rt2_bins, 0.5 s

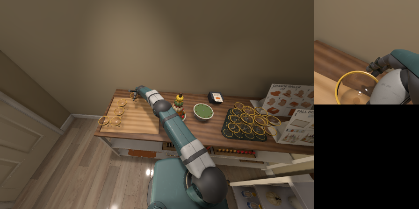R 730 475 108, -2 44 -90, 100 5 0, 96, tips 15 -10 123, 21 104 125, 4 103 125. Base. Camera 16 181 858, 63 6 -77, 10 -100 0

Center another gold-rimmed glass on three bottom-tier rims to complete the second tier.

0 128 128 128 128 128 128 49 128 137 129 128 119 129 128 120 128 128 128 128
